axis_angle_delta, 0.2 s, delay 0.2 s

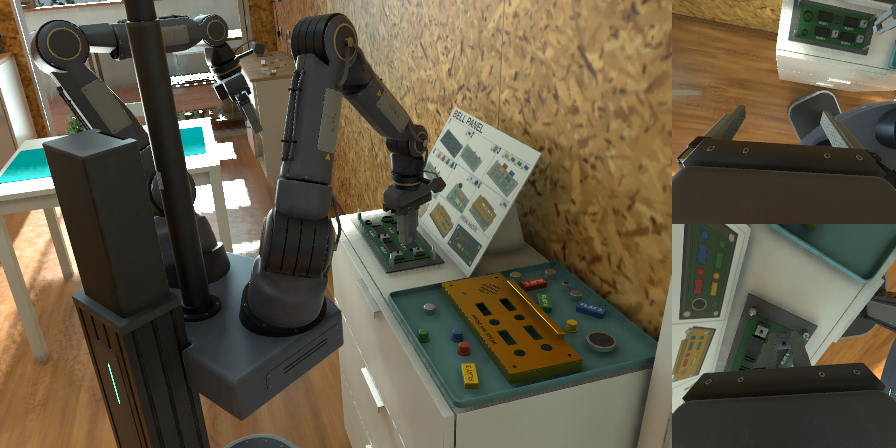R 422 -174 890, -1 0 -100, -100 7 1, 19. L 336 212 1123, 27 -15 -95, -50 -86 0, 110. Base. Camera -556 -875 1493, 66 62 -43, 66 -75 -7

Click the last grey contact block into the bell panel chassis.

right position: 7.6 6.0 -0.7; rotation: 0.00 -0.02 -1.00 22.9; gripper: 0.0
left position: 0.0 0.0 0.0
base: 0.0 0.0 0.0
